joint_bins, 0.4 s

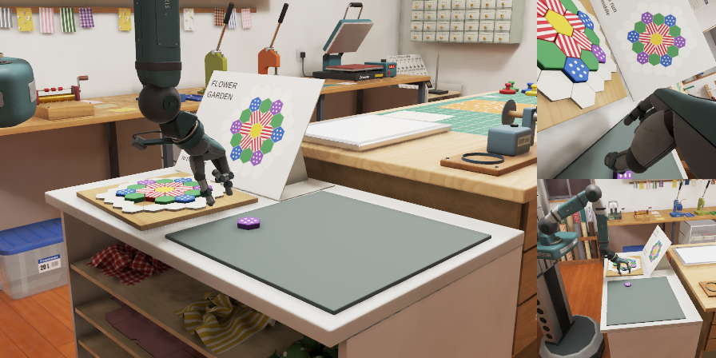R joints -20 55 127 -44 -24, 485 159 61, 20 -19 -96, 77 63 4, 33, tips 15 13 124, 15 80 126, 6 43 74. Torso joints 748. Base. Camera 137 -961 399, 36 90 -25, 92 -38 -1

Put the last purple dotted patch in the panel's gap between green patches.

152 139 113 131 107 89 128 128 128 128 128 128 128 128 128 128 128 128 128
